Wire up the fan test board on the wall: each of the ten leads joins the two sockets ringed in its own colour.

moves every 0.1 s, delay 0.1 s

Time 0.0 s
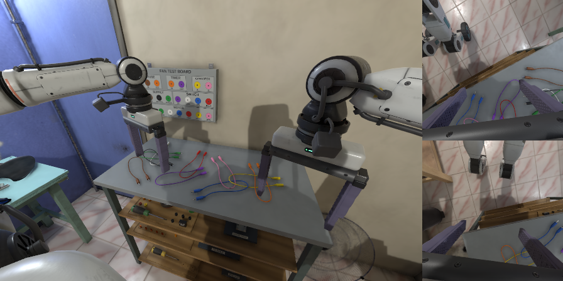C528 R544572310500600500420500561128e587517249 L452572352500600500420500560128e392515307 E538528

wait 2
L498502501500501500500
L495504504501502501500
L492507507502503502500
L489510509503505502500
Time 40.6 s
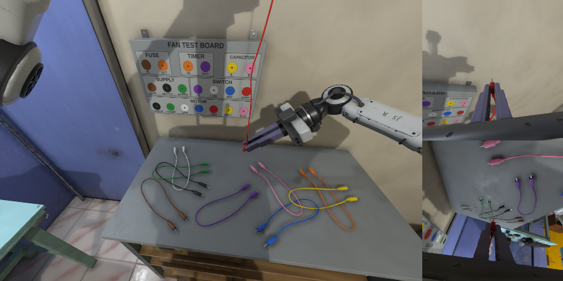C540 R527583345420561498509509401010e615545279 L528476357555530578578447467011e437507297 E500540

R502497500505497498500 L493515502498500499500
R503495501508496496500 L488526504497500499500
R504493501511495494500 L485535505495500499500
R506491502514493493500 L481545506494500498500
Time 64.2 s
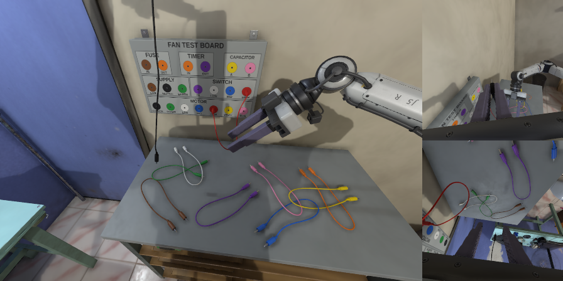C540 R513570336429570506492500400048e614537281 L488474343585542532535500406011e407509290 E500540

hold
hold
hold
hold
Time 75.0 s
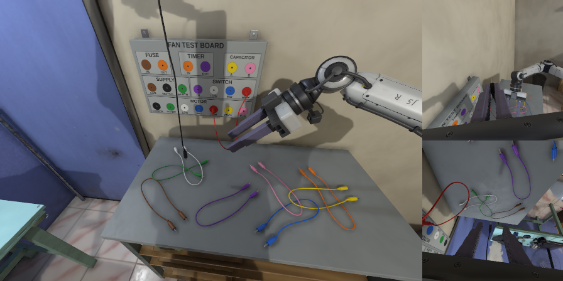C540 R513570336429570506492500400048e614537281 L488474343585542532535500406011e407509290 E500540

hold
R492503501
R483506501
R471510502 L500500500
R462513503
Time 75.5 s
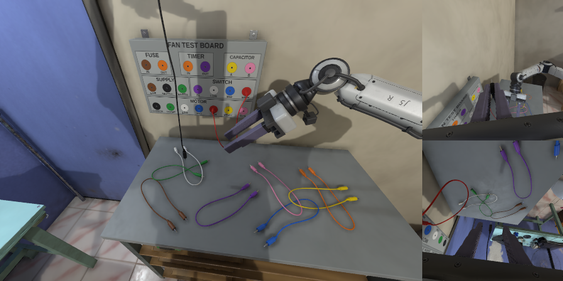C540 R508572336429570506492500400048e610538285 L488474343585542532535500406011e407509290 E500540

R457514504
R459514504500501499500
R468511503
R479507502501500500500
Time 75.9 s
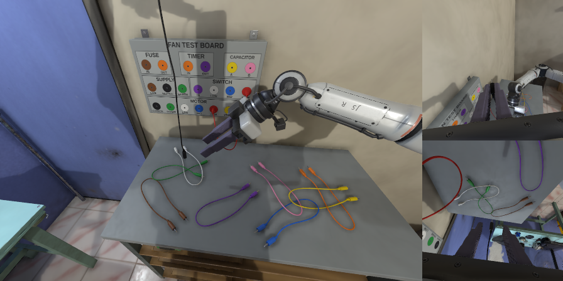C540 R490578337430571505492500400048e598539293 L488474343585542532535500406011e407509290 E500540

R490503501
hold
hold
R496502500
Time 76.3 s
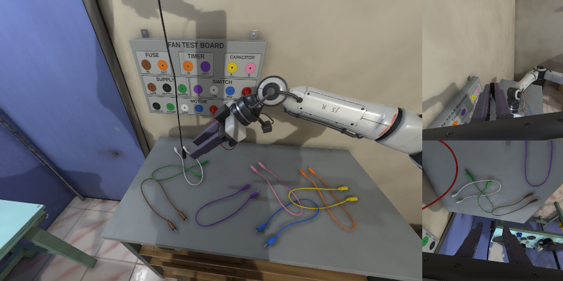C540 R486579338430571506492501400048e597539294 L488474343585542532535500406011e407509290 E500540

R490504500
R485507501
R483510501
R486510501
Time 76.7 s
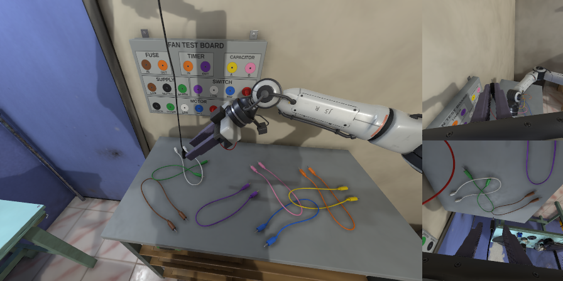C540 R481582338430571506492501400048e592540296 L488474343585542532535500406011e407509290 E500540

R490508500
R495505500
hold
hold
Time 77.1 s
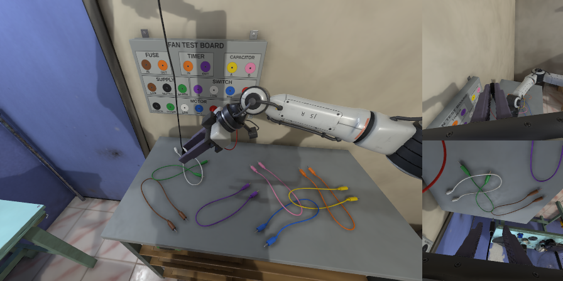C540 R477585338430571506492501400048e590541297 L488474343585542532535500406011e407509290 E500540

R500499500500500501460
R500499501500500500460
R500500500500500500460
R500500500500500500460
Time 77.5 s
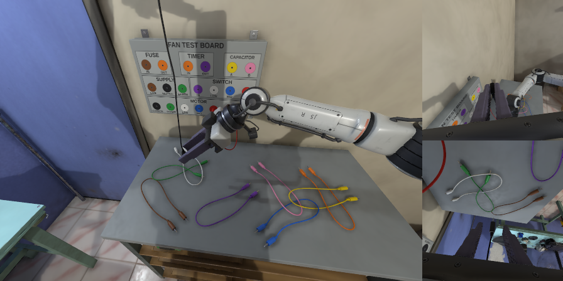C540 R477585338430571506492500400040e590541297 L488474343585542532535500406011e407509290 E500540

hold
hold
hold
hold
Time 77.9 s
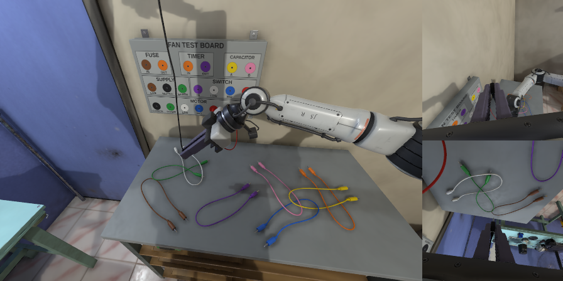C540 R477585338430571506492500400011e590541297 L488474343585542532535500406011e407509290 E500540

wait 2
R503499501502499499500 L496506502499498499500
R507497502504498498500 L491514505497496498500
R511495503507496496500 L485523508494494497500
R515493505509494495500 L481531511492492496500
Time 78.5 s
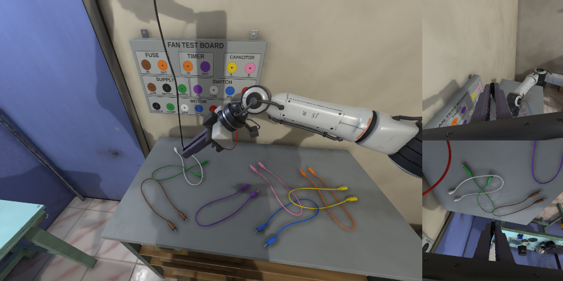C540 R479584339431572508494505400011e591540296 L485478345584542534539496408011e402514289 E500540

R519491507512493493500 L475539514490489495500
R521489508515492492500 L471545516489487494500
R521489509517490491500 L469548517488486494500
R521488510519490490500 L469549517488486494500
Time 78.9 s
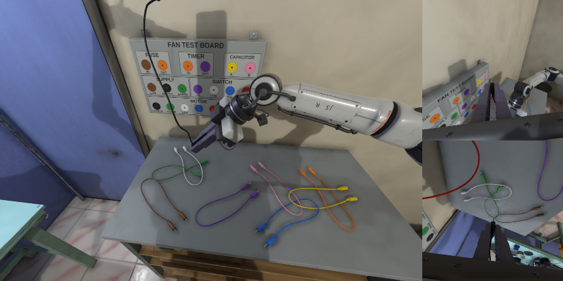C540 R488579342438577515507525404011e595535295 L474496351581540543554478418011e389529283 E500540

R517488511520490489500 L470549517488486494500
R512489512520490489500 L469549516488486494500
R506489512520490489500 L468549517488486494500
R502489512521490489500 L469549517488486494500
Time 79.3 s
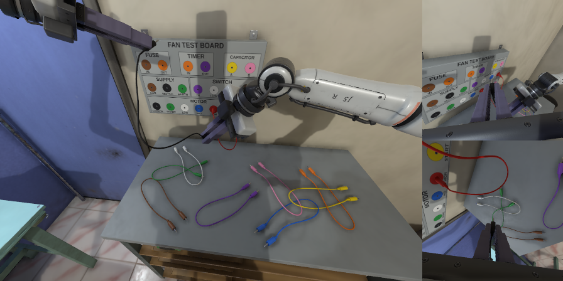C540 R494575347446579528525547416011e597530293 L462515358576541551565461435011e381538276 E500540

R496490512521490490500e494486501 L470549516488486494500
R491491512521491490500 L469550517488486493500
R485492512522492490500 L468550517488486493500
R480493512522492490500 L468549517488486494500
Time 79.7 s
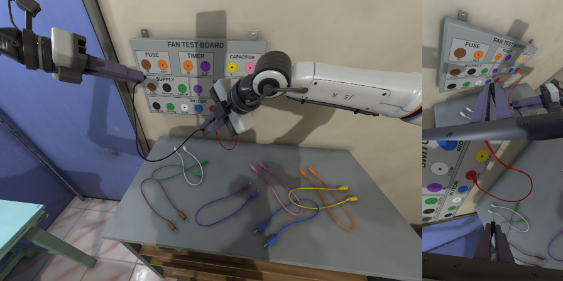C540 R493570352453575546546565440011e595524294 L448537365568544559572444458011e375546267 E500540

R476494512521493491500 L470549517488486494500
R472495512520494491500 L475549519489486494500
R470495510518494492500 L488544524492490496500
R471495509517495494500e471498508 L502535528495494498500
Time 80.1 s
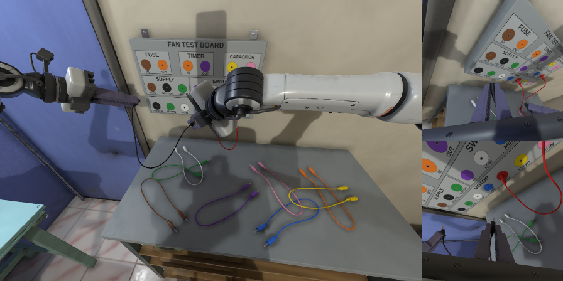C540 R481567358457563565563572472011e581522299 L434561374559549564571431487011e374552263 E500540

R475497508514496495500e475498506 L511525526497497500500
R479498506511497496500 L513516521499498500500
R485499504508498497500 L512511516
R489499502505499498500 L510508512
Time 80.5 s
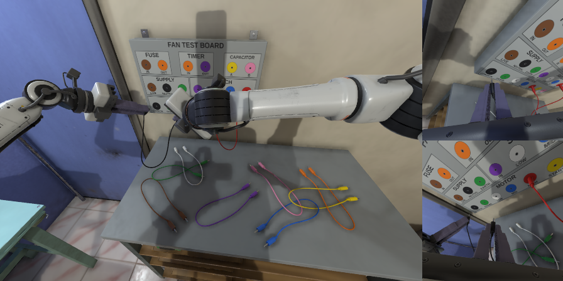C540 R470566361458552574569571490011e572522301 L439572385557550565570429493011e381556271 E500540

L506504507
R499500500
R500500500500499500500
hold
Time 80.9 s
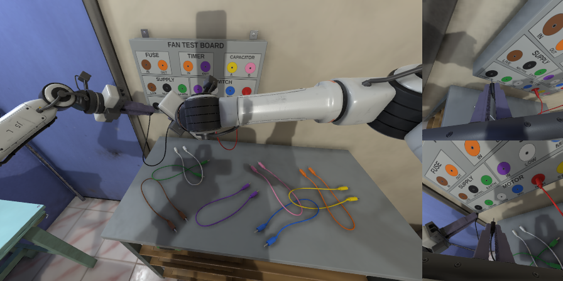C540 R468566361458550576570571492011e570522301 L441574387557550565570429493011e382556273 E500540

hold
L500499504500501500500
L500498508499502500500
L501498509499502500500
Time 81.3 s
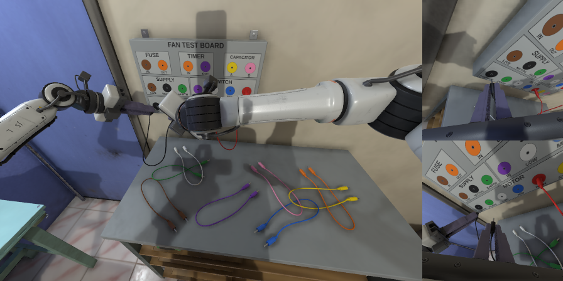C540 R468566361458550575571571493011e570522301 L441573389558550564570429492011e384556275 E500540

L501500508
L501500508
L501500509
L501499510501499500500
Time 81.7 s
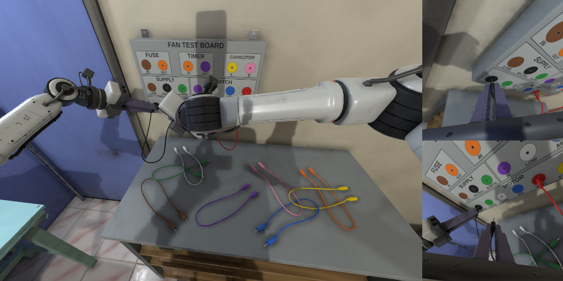C540 R468566361458550575571571492011e570522301 L441573392559551563570429492011e387556279 E500540

L501499512
L501499512502499499500
L501499513502498499500
L501499511
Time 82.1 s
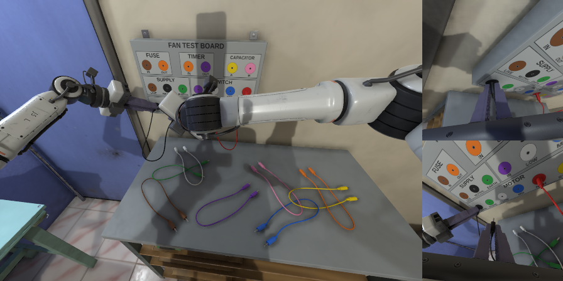C540 R468566361458550575571571493011e570522301 L441573395559551562570429491011e389556281 E500540

L500499509
L499499503
L499499498502499500500
L499499497
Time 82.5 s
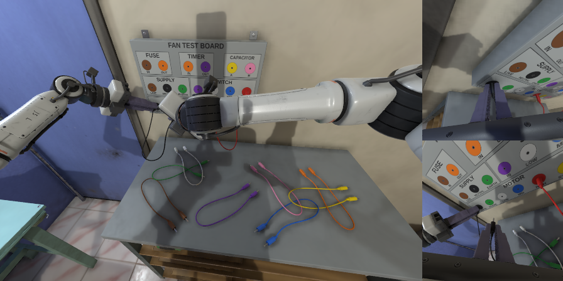C540 R468566361458550575570571492011e570522301 L441573395559551563570429492011e388556280 E500540

hold
hold
hold
L500499498499500499515
hold
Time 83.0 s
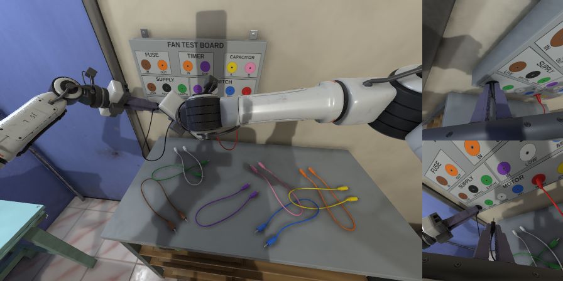C540 R468566361458550575570571492011e570522301 L441573394558551563570429491011e388556279 E500540

L499499497500501500500
hold
L499499497500500500500
hold
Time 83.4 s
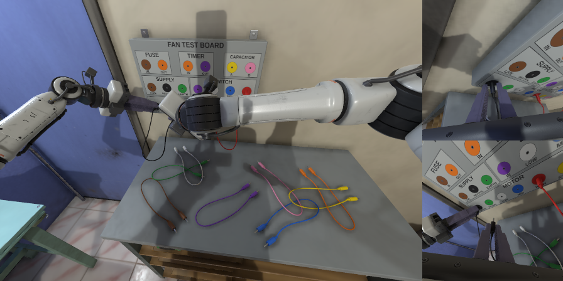C540 R468566361458550575570571493011e570522301 L441573394559551563570429491026e388556279 E500540

R499496502 L498499498
R497488505 L494496493
R494477510 L489491486
R491465515e488481497 L484486480
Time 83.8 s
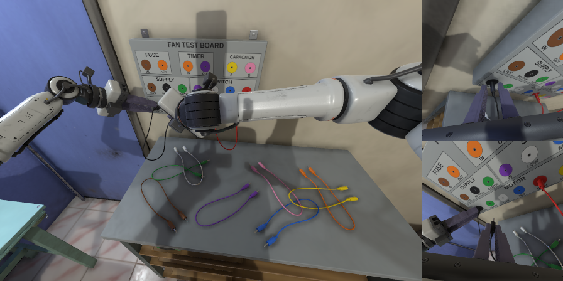C540 R467563363458550575571570492011e569520301 L439572392559551563570429492026e384555276 E500540

R486465523e482482497 L480483473
R482474533e474491499 L477482465
R482489536 L477484463500501500474
R485502531 L479487465
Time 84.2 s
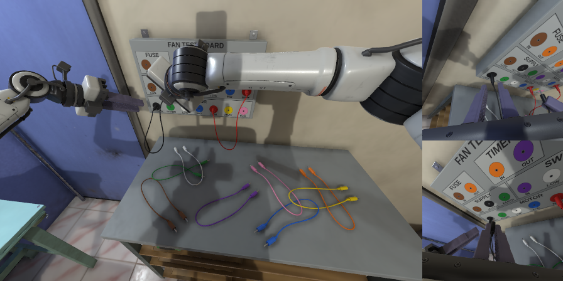C540 R461550373458551575571570492011e562515300 L431565381558550564570429492026e377553267 E500540

R489510524 L484491471
R492511519 L489495480
R495508512 L493498488
R498504505 L497499495501500499500
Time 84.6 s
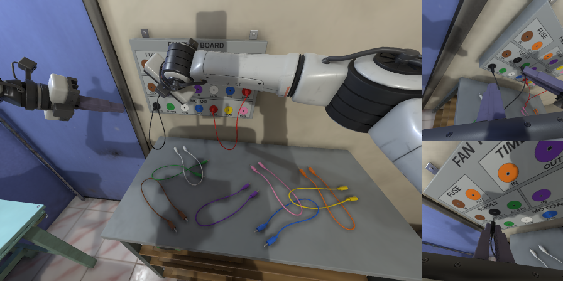C540 R456553385458551575571570492011e552520301 L424561367559550563570429491000e369549254 E500540

R500501501
hold
hold
hold
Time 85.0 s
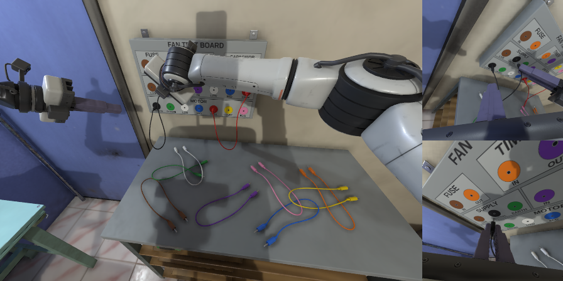C540 R455554385458550575570571493011e551520301 L423561367559549564570429491000e368549253 E500540

hold
hold
hold
hold
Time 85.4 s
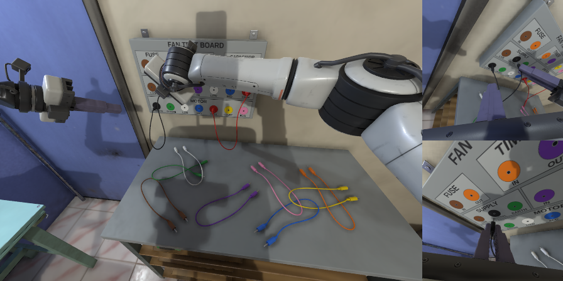C540 R455554385458550575571571492011e551520301 L423561367559549564570429491000e368549253 E500540

R501500503501501500500
R502499506502502500500
R501500507502502500500
R501500508
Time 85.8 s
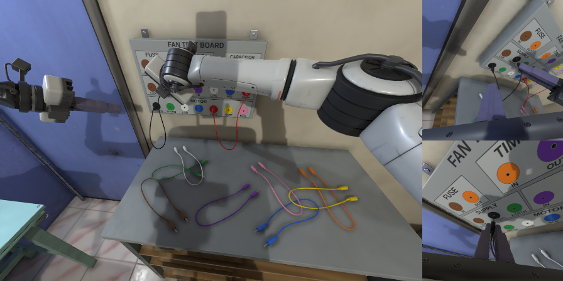C540 R456553387459549577570571492011e550521301 L423561367559549564570429491000e368549253 E500540

R501500508
R501500508
R502500510
R502500512501501500500
